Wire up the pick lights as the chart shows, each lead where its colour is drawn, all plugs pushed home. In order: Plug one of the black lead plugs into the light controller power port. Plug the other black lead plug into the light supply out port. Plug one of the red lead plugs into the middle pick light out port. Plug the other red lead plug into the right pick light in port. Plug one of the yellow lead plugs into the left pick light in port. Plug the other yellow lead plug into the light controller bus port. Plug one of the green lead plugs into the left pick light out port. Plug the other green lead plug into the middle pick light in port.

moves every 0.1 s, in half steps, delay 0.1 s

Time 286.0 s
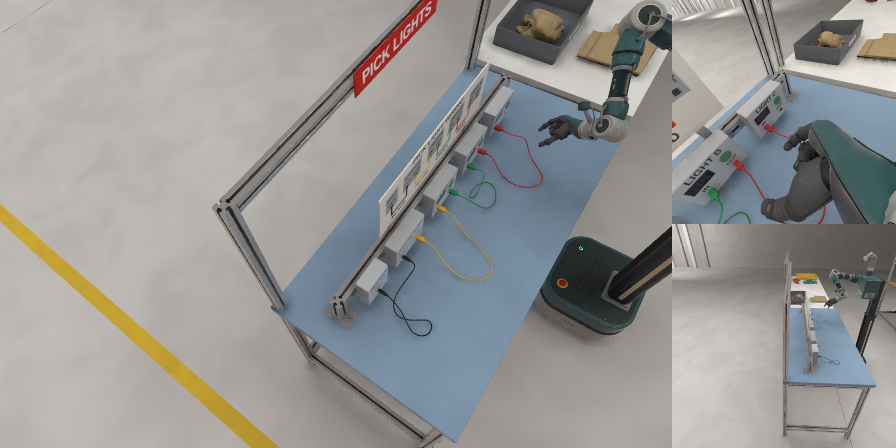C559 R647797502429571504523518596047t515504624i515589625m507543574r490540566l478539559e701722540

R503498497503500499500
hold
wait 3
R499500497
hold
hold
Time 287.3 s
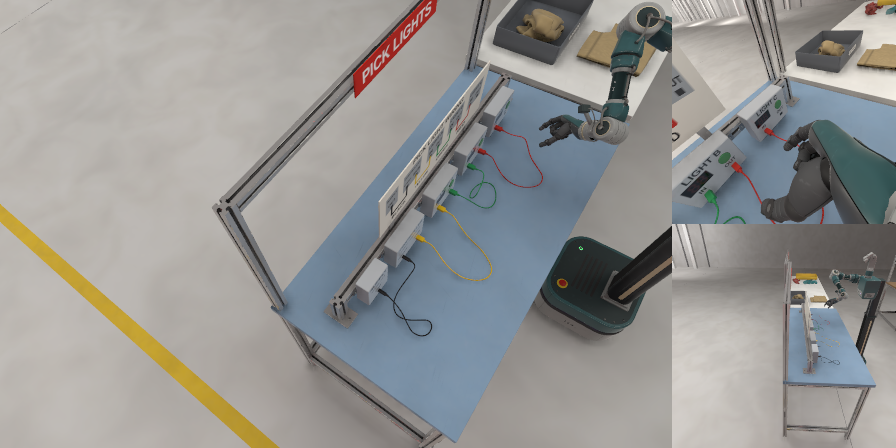C559 R647797502430571505523516596047t515504624i515589625m507543574r490540566l478539559e701722540

hold
hold
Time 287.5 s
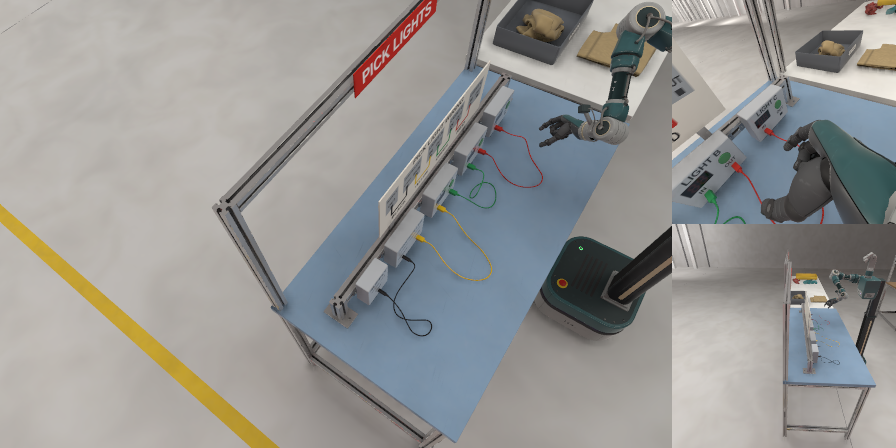C559 R647797502430571505523516596047t515504624i515589625m507543574r490540566l478539559e701722540

done
